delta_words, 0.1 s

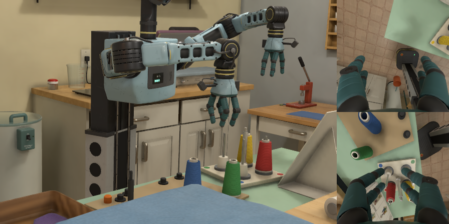R 180 321 1566, 1 100 0, -45 0 90, 34, tips 18 -25 131, 19 26 131, -19 25 131, -19 -25 131. L 417 209 2009, 0 100 0, -49 0 -87, 112, tips 19 66 131, 19 -66 131, -19 -66 131, -19 66 131. Base. Camera 524, 1 19 98, 100 -3 0

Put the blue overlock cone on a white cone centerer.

R left 55 down 4 near 77 tipnear 1 cw 2 tipleft 1 open 1t500500500i500501500m500500500r500500500 L right 0 tipaway 0 B500500500
